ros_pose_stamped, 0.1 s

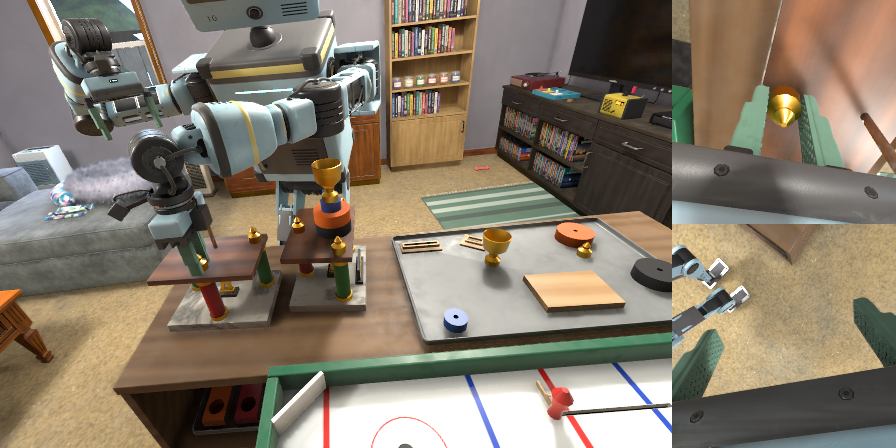R 362 -266 1140, 12 23 -97, 88 -47 0, 110. L 630 34 956, 0 0 -100, -97 -26 0, 26. Base. Camera 1020 423 1301, -82 -25 -52, -23 97 -10
right_pose: {position: {x: 0.3618, y: -0.2662, z: 1.1397}, orientation: {x: -0.850, y: -0.511, z: -0.112, w: 0.066}}
right_gripper: {position: 0.1100}
left_pose: {position: {x: 0.6303, y: 0.0339, z: 0.9559}, orientation: {x: 0.792, y: -0.610, z: 0.000, w: 0.002}}
left_gripper: {position: 0.0262}
base: {forward: 0.0000, left: 0.0000, turn_left: 0.000}

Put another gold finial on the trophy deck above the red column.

right_pose: {position: {x: 0.3616, y: -0.2662, z: 1.1399}, orientation: {x: -0.850, y: -0.511, z: -0.112, w: 0.066}}
left_pose: {position: {x: 0.6301, y: 0.0337, z: 0.9521}, orientation: {x: 0.789, y: -0.614, z: 0.000, w: 0.002}}
left_gripper: {position: 0.0237}
